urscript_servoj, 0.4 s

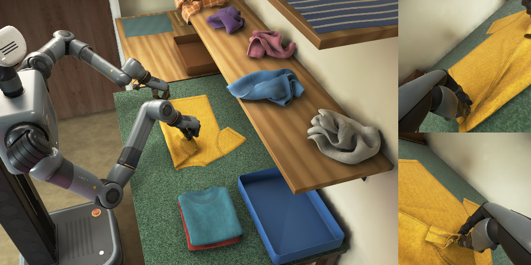R joints 33 13 -30 103 7 -90 37, 618 -57 49, 4 1 -100, 100 8 4, 0, tips 14 41 124, 24 53 126, 6 45 64, -14 42 56. L joints 41 79 -57 125 42 -56 64, 567 228 28, 2 -1 -100, -100 10 -2, 0, tips 14 -42 124, 24 -50 125, 6 -52 125, -13 -47 121. Torso joints 508. Base. Camera 345 -1099 1070, 21 70 -68, 95 -30 -2
servoj([0.5754, 0.2326, -0.5235, 1.7892, 0.1194, -1.5638, 0.6475]) # right
rq_move(255) # right
set_thumb([0.014, 0.041, 0.124]) # right
set_index([0.024, 0.053, 0.126]) # right
set_middle([0.006, 0.045, 0.064]) # right
set_ring([-0.014, 0.042, 0.056]) # right
servoj([0.7180, 1.3840, -0.9965, 2.1732, 0.7254, -0.9691, 1.1088]) # left
rq_move(255) # left
set_thumb([0.014, -0.042, 0.124]) # left
set_index([0.024, -0.050, 0.125]) # left
set_middle([0.006, -0.052, 0.125]) # left
set_ring([-0.013, -0.047, 0.121]) # left
set_torso([0.508])
set_base([0.000, 0.000, 0.0000])

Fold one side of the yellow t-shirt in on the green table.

servoj([0.5605, 0.2276, -0.5249, 1.8627, 0.1110, -1.6356, 0.6559]) # right
set_thumb([0.018, 0.053, 0.120]) # right
set_index([0.023, 0.039, 0.120]) # right
set_middle([0.006, 0.044, 0.064]) # right
set_ring([-0.013, 0.042, 0.057]) # right
servoj([0.7144, 1.3905, -0.9941, 2.1828, 0.7244, -0.9705, 1.1128]) # left
set_thumb([0.022, -0.076, 0.106]) # left
set_index([0.022, -0.028, 0.114]) # left
set_middle([0.006, -0.040, 0.119]) # left
set_ring([-0.012, -0.047, 0.121]) # left
set_base([0.000, 0.000, 0.0003])
